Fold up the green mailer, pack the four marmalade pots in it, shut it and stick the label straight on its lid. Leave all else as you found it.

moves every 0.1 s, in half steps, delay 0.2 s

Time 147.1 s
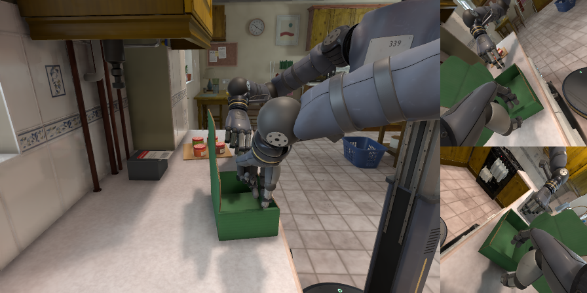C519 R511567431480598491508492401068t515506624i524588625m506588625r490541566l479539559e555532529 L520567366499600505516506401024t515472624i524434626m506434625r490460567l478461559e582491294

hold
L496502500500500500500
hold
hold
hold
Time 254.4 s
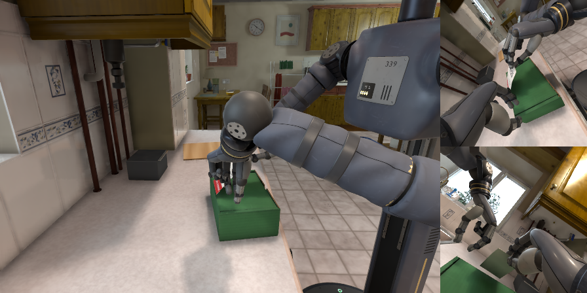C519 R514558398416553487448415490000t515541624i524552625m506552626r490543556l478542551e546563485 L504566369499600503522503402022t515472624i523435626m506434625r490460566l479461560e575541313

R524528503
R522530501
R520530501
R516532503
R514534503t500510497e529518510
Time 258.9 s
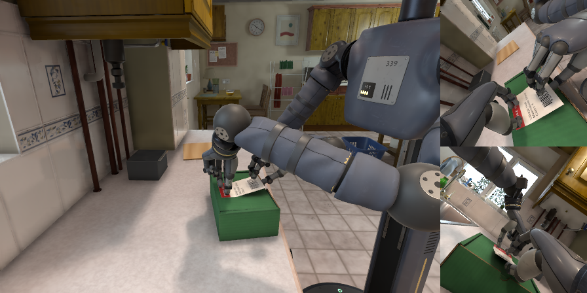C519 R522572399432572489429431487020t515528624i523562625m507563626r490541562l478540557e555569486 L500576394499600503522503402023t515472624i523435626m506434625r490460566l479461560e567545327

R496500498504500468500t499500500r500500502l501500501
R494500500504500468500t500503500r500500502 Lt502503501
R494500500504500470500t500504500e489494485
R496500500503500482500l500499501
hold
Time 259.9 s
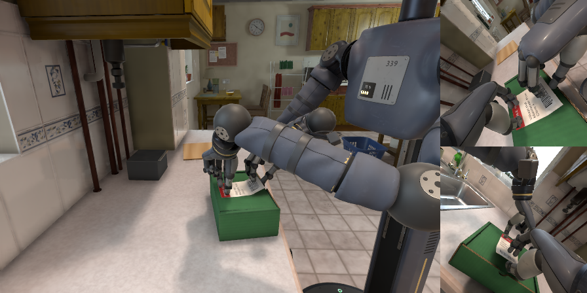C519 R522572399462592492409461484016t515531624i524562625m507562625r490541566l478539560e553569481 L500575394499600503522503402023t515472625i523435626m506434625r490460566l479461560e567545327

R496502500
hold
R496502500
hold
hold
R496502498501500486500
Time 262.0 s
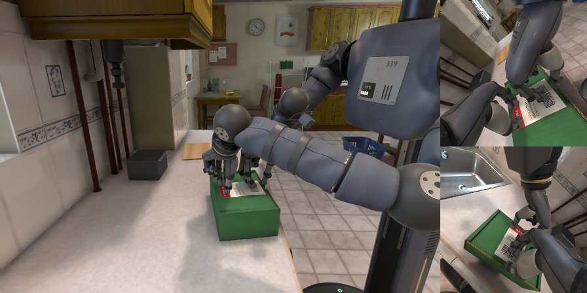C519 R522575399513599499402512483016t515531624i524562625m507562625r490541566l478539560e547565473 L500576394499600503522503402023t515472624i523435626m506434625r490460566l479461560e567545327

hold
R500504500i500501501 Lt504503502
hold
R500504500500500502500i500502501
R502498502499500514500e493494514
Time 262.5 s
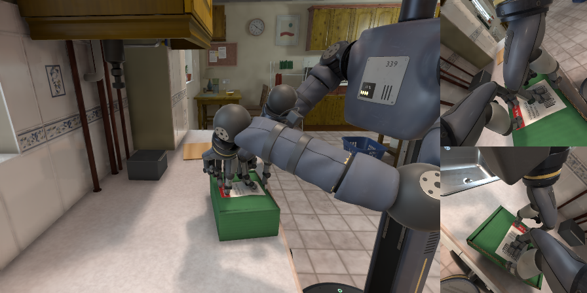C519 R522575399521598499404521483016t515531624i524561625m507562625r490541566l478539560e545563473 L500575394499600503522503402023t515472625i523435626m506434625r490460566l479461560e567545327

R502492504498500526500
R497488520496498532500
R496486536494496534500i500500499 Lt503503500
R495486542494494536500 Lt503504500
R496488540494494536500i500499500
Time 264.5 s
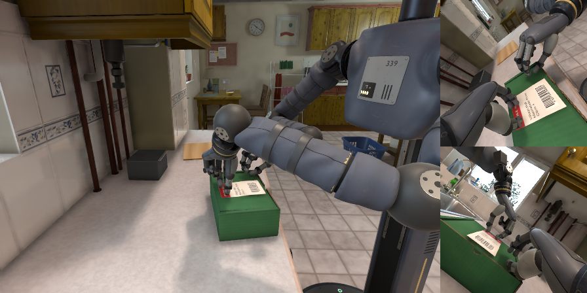C519 R518575417435574480429433478011t515536623i524562626m507562625r490541566l478539560e558560513 L500576394499600503522503402023t514472624i523435626m506434625r490460566l479461560e567545327

Rt500492503
Rt501491503 L504516498
Rt501490503 L522514501502502498500e518520495
Rt501488503 L542514505t505503502
Rt501487503 L552514505
Rt501486503 L554514503
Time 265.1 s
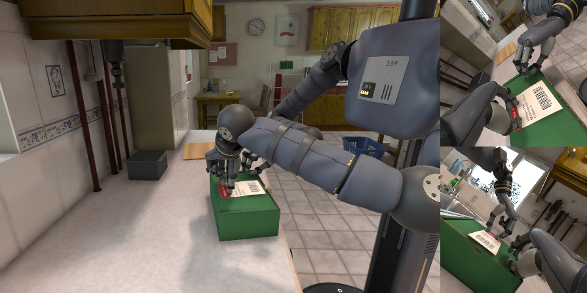C519 R519575417436574480429433478011t515537623i524562626m507562625r490541566l478539560e558561513 L504576395499600503521503402023t514472624i523435626m506434625r490460566l479461560e569548326

Rt501486502 L560516502t507503501
Rt501485502 L562518500
Rt501484502 L554516503t507502500
Rt500483503 L539516510
L519516523
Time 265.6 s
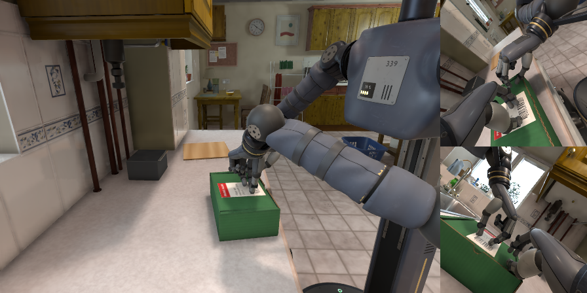C519 R518575417435574480430432478012t515535623i524562626m507562625r490541566l478539560e558561513 L518576397498600503521503402023t515472625i523435626m506434625r490460566l479461560e577551321

Rt501482503 L498514532t506502500
L477514523
Rt500481503i501502500 L457512509t503495499
R498512498i501504501 L446512501t499491499m500496501
Rt500480503 L440510492t497491499
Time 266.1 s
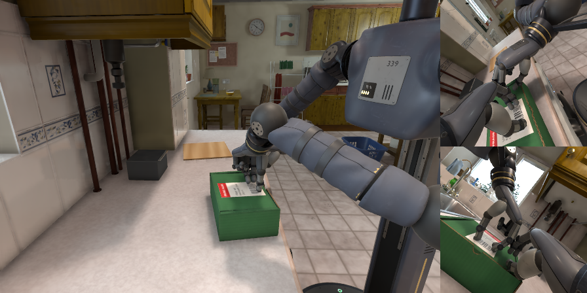C519 R518575417435573480430432479012t515534623i524561625m507562625r490541566l478539560e558560513 L516576401499600503521503402030t524480625i523435625m506435625r490460566l479461560e574551325

Ri500501500 L440510490t493492499
Rt500479503 L440510492t490491499
Rt501478503i500499500 L440510492t489491499
L446510495t488490498
Rt501477503 L466512498t489491498
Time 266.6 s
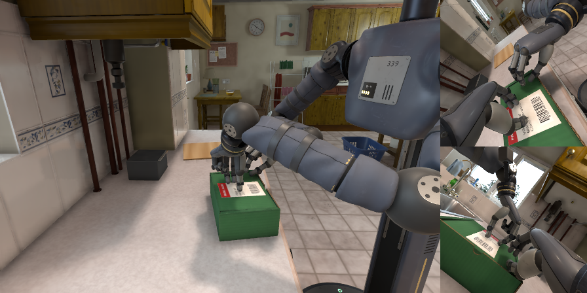C519 R518575417435573480430432479014t515534623i524563625m507562625r490541566l478539560e558561513 L502576399500600503521503402025t523475625i523435625m506434625r490460566l479461560e566547330

L484510497t491496499
Rt500477503 Lt493499500
Rt500476503 Lt495502500
R498512500e494496500 L496506496t496504501i500499500
R498498500 L496492496t497506501
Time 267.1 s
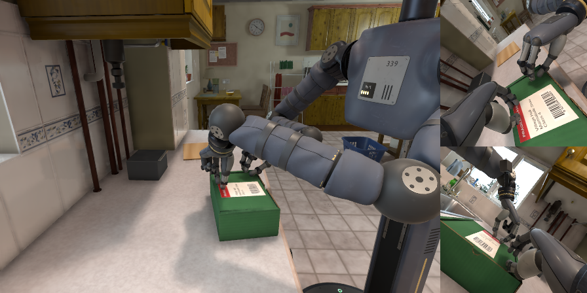C519 R518575417435573480430432479014t515533624i524562626m507562625r490541566l478539560e558561513 L498576399499600504521504402015t513465623i523435625m506435625r490460566l479461560e564546332

R500484500t500476502 L496474496t498510502i501496500m500496501
R502476500 L498464498t502517501i500488500m500488500
R502474500t499482500i500504500m500504501 L502468500t504522501i500481500m500481500
R500476502500496496500t500481497i500512499m500513500 L502474498t504526500i500476500m500478500
R498482504500492494500t500493498i500518500m500520501 L502480494t503523500i500474499m500474499
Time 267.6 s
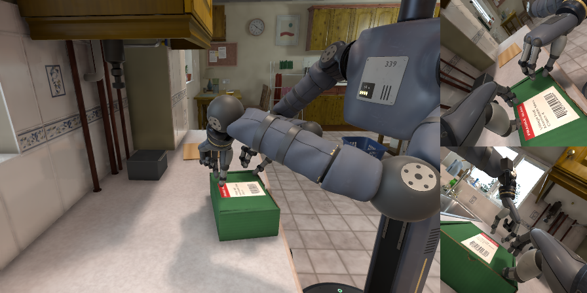C519 R518570417436574481429433478037t515511626i524563626m507563625r490541566l478539560e556560512 L498570399499600504521504402045t512483625i524423626m506423626r490460566l479461560e563543331

R496486506500490492500t500494498i500524500m500521500 L503484490t502519499i500479498m500478499
R496486508502490492500t499491500i500527500m500525500 L503486488t501514498
R495486512502490492500t500485499i500522500m500525500 L503486482
R495486516500490492500 L505486478t500503499m500499500
R493486518498490498500i500506499 L507486476
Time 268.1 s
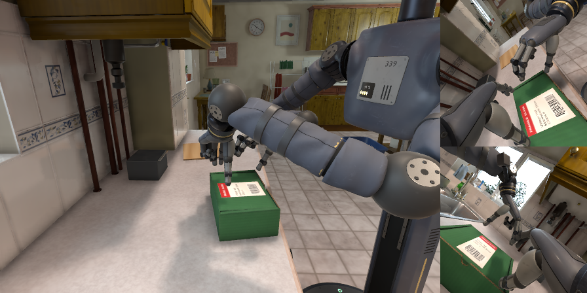C519 R517566419443579476427438471090t515493624i524598626m507597626r490541566l478539560e553553518 L498565396499600504521504402096t515511623i524394624m506394625r490460566l479461560e563541329

R493490522496490502500i500504499 L510488473
R490492525492482502500e514444561 L510490469
R490492527488476497500e518424573 L510490467
R488492529495474488500e516418565 L510490463
R486492531503478480500e511420553 L511492459
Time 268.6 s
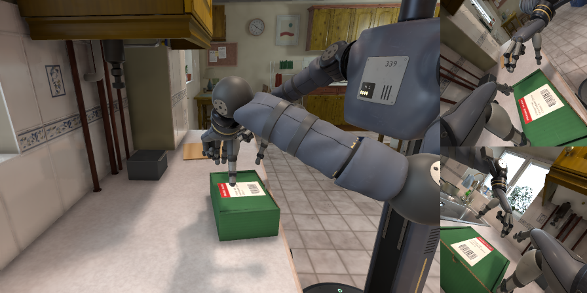C519 R515563424449578464431438464096t515488623i524606624m507606626r490541566l478539560e556540532 L501562388499600504521504402096t515512623i524394624m506394625r490460566l479461560e566540323

R486492533507486480500 L513494455
R486492533509494485500 L513496451
R486494533509500491500 L515496447
R486494537508502494500 L515496447
R486498539508500494500 L515498445
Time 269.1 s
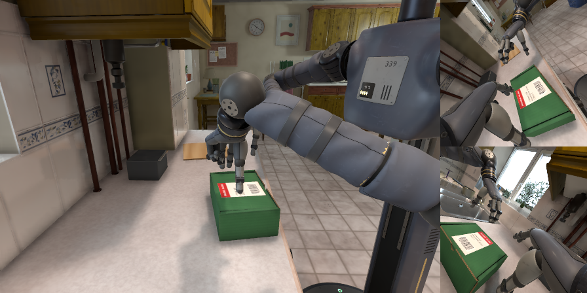C519 R512561433465586464427451453096t515488623i524606624m507606626r490541566l478539560e559523542 L504560375499600504521504402096t515512623i524394624m506394625r490460566l479461560e572540315

R486498539506498494500 L515500447
R491500523 L508500466
R498500508500498500500 L503500488
hold
hold
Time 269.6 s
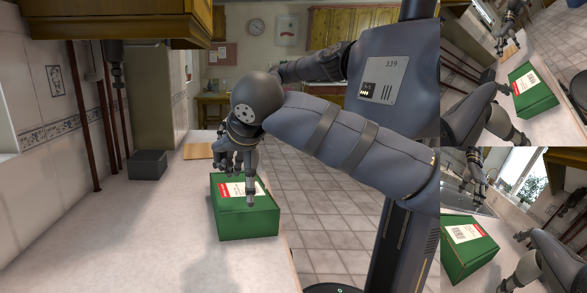C519 R509561441468589467426455450096t515488623i524606624m507606626r490541566l478539560e563516546 L507560365499600504521504402096t515512623i524394624m506394625r490460566l479461560e577539310

R500500500
hold
hold
R502498500
hold
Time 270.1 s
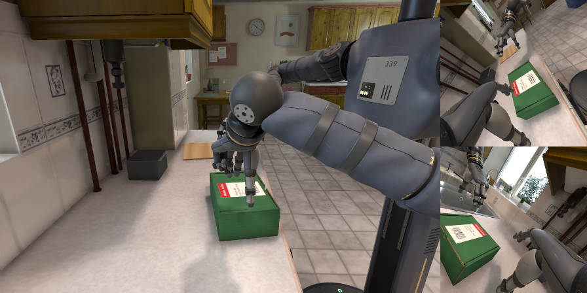C519 R509561441468589467426455450096t515488623i524606624m507606626r490541566l478539560e563516546 L507560365499600504521504402096t515512623i524394624m506394625r490460566l479461560e577539310

hold
hold
hold
hold
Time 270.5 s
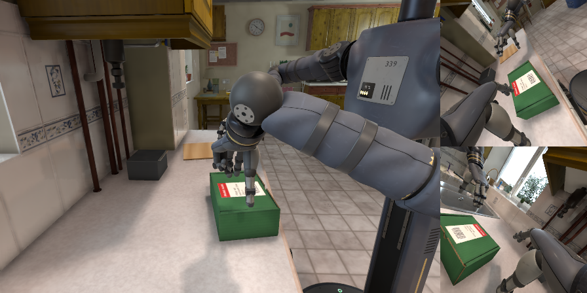C519 R509561441468589467426455450096t515488623i524606624m507606626r490541566l478539560e563516546 L507560365499600504521504402096t515512623i524394624m506394625r490460566l479461560e577539310

hold
hold
hold
hold
hold
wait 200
done
